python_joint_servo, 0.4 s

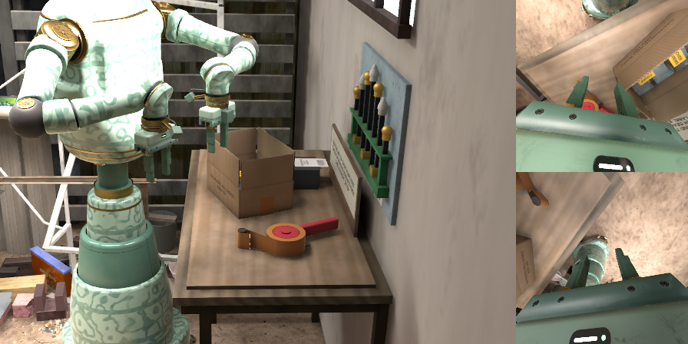R joints 51 58 -54 119 113 -122 102, 383 -284 1062, 1 1 -100, -12 -99 -1, 48. L joints 80 8 -89 90 113 -109 111, 408 -27 1060, 0 0 -100, 12 99 0, 47. Torso joints 463. Base. Camera 1272 -1526 1693, -41 83 -38, 89 45 2
right.servo_j([0.885, 1.018, -0.938, 2.077, 1.979, -2.129, 1.772])
right.gripper.move(0.048)
left.servo_j([1.399, 0.133, -1.552, 1.574, 1.966, -1.900, 1.933])
left.gripper.move(0.047)
torso.move(0.463)
base.move(0.000, 0.000, 0.000)

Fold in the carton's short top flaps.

right.servo_j([0.885, 1.018, -0.937, 2.077, 1.979, -2.129, 1.770])
left.servo_j([1.399, 0.132, -1.552, 1.573, 1.966, -1.900, 1.933])
base.move(0.000, -0.007, 0.058)
